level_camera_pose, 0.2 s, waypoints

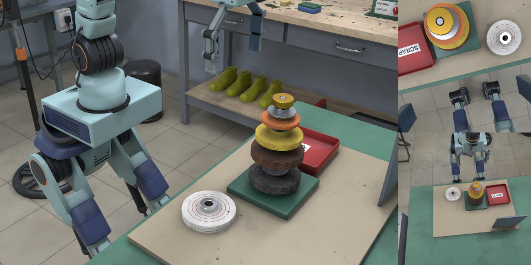R 69 338 819, 0 100 0, -62 0 -79, 138. Base. Camera 630, 0 53 85, 100 0 0
R517585455500600500438500421138 B500500500

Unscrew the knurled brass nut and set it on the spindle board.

R520583456501600500439501421138
